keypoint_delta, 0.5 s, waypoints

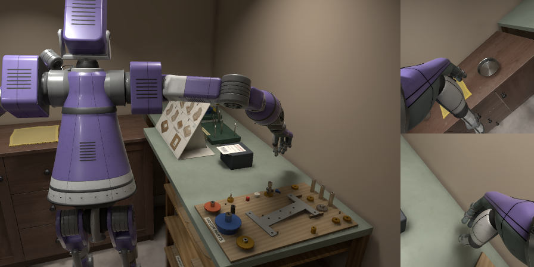R 364 613 1263, 2 100 2, 72 -3 70, 22, tips 15 28 124, 24 65 125, 6 65 125, -10 40 66. L -619 481 1498, 0 100 0, 19 0 -98, 96, tips 15 12 123, 21 -106 124, 4 -106 125, -13 -107 122. Base. Camera 725, 2 39 92, 100 -4 0

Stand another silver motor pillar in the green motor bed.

R500500500t500500500m500500500r500501499 L500500500 B387483493
